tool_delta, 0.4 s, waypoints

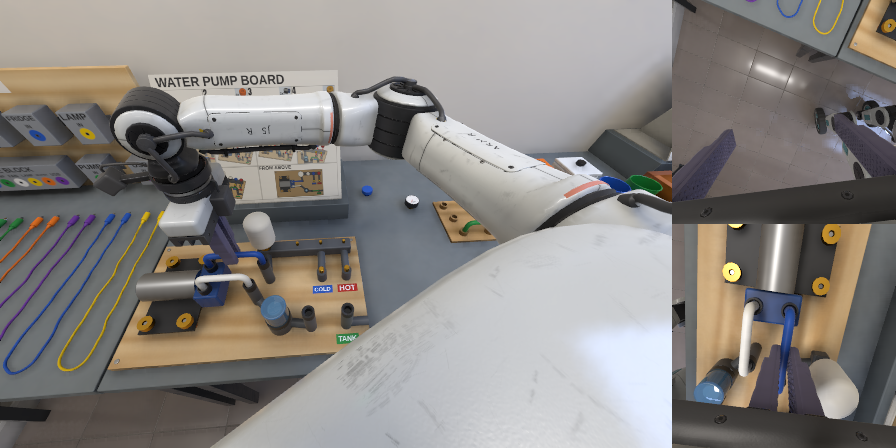R -201 386 257, 0 100 1, -7 -1 100, 10. L -502 238 -104, 0 100 0, 83 0 56, 128. Base. Head -34 49. Camera 508, 0 76 66, 100 0 0

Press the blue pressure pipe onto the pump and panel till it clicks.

R500501498500500500514 L500500500 B500500500
